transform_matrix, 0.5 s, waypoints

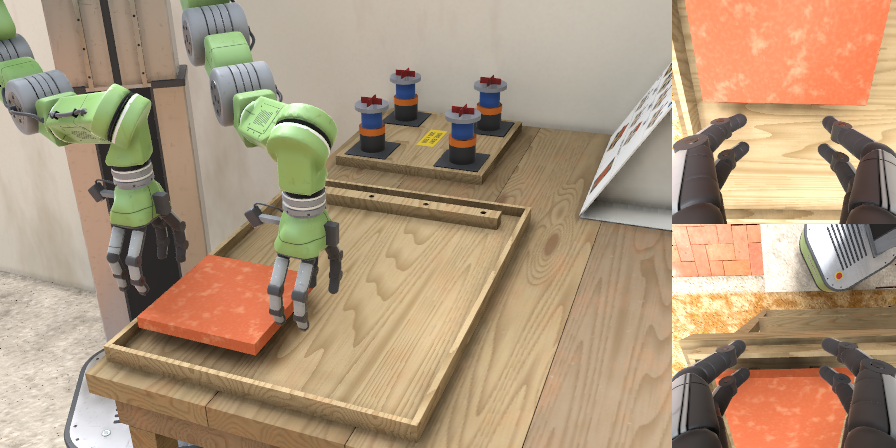R 507 104 874, 1 3 -100, -86 51 0, 84, tips 18 -50 147, 18 50 146, -18 50 147, -18 -50 147. L 646 339 874, -3 -3 -100, -86 51 0, 84, tips 18 50 147, 18 -50 147, -18 -50 147, -18 50 147. Base. Camera 1658 302 1515, -89 7 -46, 11 99 -5
right matrix: -0.505 -0.863 0.011 0.507 -0.862 0.505 0.029 0.104 -0.031 0.005 -1.000 0.874; gripper: 0.084; thumb: 0.018 -0.050 0.147; index: 0.018 0.050 0.146; middle: -0.018 0.050 0.147; ring: -0.018 -0.050 0.147
left matrix: -0.506 -0.862 -0.026 0.646 -0.861 0.507 -0.035 0.339 0.043 0.004 -0.999 0.874; gripper: 0.084; thumb: 0.018 0.050 0.147; index: 0.018 -0.050 0.147; middle: -0.018 -0.050 0.147; ring: -0.018 0.050 0.147
base: 0.000 0.000 0.000

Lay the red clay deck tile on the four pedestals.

right matrix: -0.506 -0.863 0.014 0.513 -0.862 0.506 0.032 0.114 -0.034 0.004 -0.999 0.851; gripper: 0.085; thumb: 0.018 -0.051 0.147; middle: -0.018 0.051 0.147
left matrix: -0.507 -0.862 -0.020 0.639 -0.861 0.507 -0.034 0.328 0.040 0.000 -0.999 0.852; gripper: 0.085; thumb: 0.018 0.051 0.147
